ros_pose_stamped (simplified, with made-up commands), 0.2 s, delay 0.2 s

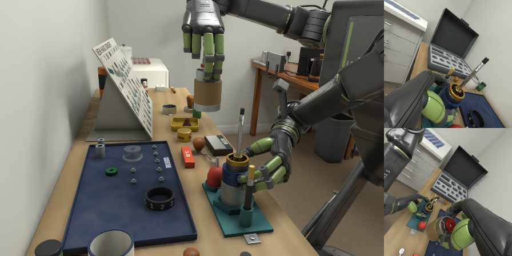R 521 -88 249, 0 0 -100, 44 90 0, 41, tips 15 19 124, 24 75 125, 6 76 125, -10 42 56, -22 41 51. L 519 25 75, 90 -23 -37, -24 -97 1, 47, tips 15 -16 124, 24 -78 125, 6 -79 125, -10 -43 56, -22 -42 50. Base. Camera 859 405 350, -49 -80 -35, -86 51 3
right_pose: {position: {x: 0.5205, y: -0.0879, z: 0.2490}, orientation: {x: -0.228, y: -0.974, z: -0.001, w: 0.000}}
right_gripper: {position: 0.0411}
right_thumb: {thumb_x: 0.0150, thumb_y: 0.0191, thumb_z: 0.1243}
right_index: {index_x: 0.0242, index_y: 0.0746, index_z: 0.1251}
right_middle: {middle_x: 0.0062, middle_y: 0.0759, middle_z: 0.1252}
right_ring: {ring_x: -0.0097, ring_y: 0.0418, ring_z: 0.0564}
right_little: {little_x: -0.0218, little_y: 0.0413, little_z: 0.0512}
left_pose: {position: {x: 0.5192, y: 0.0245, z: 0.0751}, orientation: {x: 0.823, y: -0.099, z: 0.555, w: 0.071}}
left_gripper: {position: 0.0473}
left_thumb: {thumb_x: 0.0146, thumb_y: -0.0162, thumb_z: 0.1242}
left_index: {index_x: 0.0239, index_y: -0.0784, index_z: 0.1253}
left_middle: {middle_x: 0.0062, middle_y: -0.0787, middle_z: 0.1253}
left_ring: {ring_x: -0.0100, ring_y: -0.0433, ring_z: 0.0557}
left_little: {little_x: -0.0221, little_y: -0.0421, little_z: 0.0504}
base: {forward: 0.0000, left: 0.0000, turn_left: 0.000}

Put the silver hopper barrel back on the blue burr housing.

right_pose: {position: {x: 0.5194, y: -0.0152, z: 0.3044}, orientation: {x: -0.228, y: -0.974, z: -0.001, w: 0.000}}
right_gripper: {position: 0.0261}
right_thumb: {thumb_x: 0.0166, thumb_y: 0.0445, thumb_z: 0.1181}
right_index: {index_x: 0.0226, index_y: 0.0617, index_z: 0.1224}
right_middle: {middle_x: 0.0060, middle_y: 0.0617, middle_z: 0.1212}
right_ring: {ring_x: -0.0098, ring_y: 0.0431, ring_z: 0.0558}
right_little: {little_x: -0.0211, little_y: 0.0405, little_z: 0.0520}
left_pose: {position: {x: 0.5191, y: 0.0247, z: 0.0749}, orientation: {x: 0.822, y: -0.099, z: 0.556, w: 0.071}}
left_gripper: {position: 0.0326}
left_thumb: {thumb_x: 0.0161, thumb_y: -0.0480, thumb_z: 0.1154}
left_index: {index_x: 0.0227, index_y: -0.0618, index_z: 0.1223}
left_middle: {middle_x: 0.0063, middle_y: -0.0635, middle_z: 0.1219}
left_ring: {ring_x: -0.0103, ring_y: -0.0428, ring_z: 0.0553}
left_little: {little_x: -0.0216, little_y: -0.0416, little_z: 0.0508}
